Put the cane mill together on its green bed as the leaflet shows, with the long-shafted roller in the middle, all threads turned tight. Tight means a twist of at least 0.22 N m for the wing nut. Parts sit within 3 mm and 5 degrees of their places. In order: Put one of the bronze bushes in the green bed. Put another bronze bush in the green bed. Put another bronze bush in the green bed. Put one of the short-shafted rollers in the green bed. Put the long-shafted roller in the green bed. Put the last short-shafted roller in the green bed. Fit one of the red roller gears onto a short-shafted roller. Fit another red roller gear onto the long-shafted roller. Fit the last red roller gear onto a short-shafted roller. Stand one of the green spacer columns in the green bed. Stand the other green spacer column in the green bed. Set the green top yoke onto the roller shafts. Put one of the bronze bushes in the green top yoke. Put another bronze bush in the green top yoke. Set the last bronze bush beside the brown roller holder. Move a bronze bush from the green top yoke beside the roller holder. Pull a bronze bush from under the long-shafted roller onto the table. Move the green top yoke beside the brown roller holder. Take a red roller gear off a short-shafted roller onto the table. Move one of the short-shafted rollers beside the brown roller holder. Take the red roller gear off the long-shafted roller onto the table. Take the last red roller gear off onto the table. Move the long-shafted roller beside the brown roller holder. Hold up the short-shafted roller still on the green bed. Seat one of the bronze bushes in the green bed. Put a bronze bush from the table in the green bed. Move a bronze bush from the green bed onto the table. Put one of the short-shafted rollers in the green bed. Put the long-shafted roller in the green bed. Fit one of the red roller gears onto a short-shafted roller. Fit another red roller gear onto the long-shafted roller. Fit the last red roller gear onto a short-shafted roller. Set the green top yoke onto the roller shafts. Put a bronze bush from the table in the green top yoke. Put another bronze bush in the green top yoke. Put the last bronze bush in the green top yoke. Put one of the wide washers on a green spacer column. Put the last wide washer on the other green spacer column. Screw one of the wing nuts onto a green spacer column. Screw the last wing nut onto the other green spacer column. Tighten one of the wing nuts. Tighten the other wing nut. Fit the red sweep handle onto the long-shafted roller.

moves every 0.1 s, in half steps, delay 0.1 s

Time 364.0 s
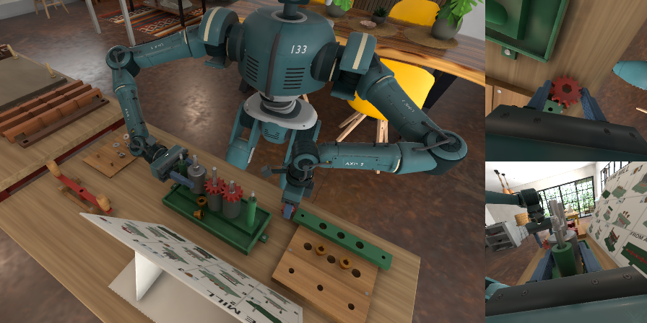C546 R472640369585501447447499415047e403603460 L536663364500600498539502592056e610600358

L461498535
L461500535
L463500533
L473504525
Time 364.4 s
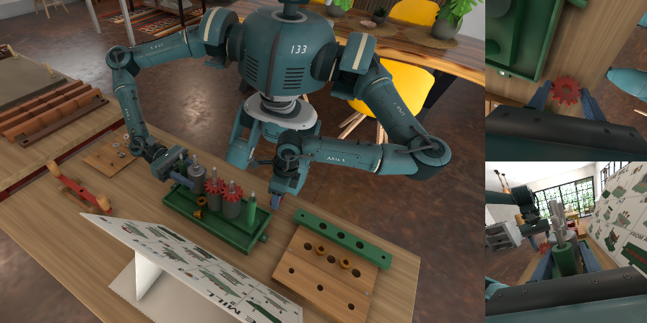C546 R472640369585501447447499415047e403603460 L528663370500600498539502592056e602602356

L487506514
L500508506
L506506500
L510506498
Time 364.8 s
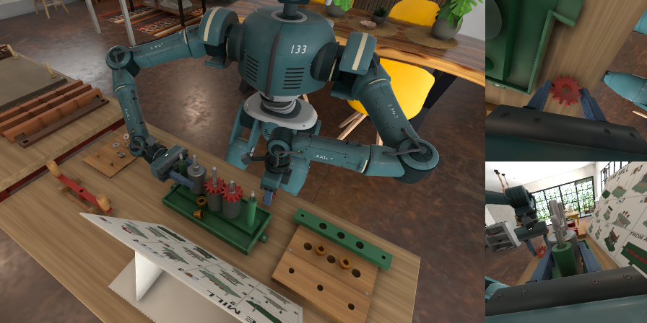C546 R472640370585500447447499415047e403603460 L525664374499600498539502592056e598604356

L512508496
L514510495
L516512495
L516514495
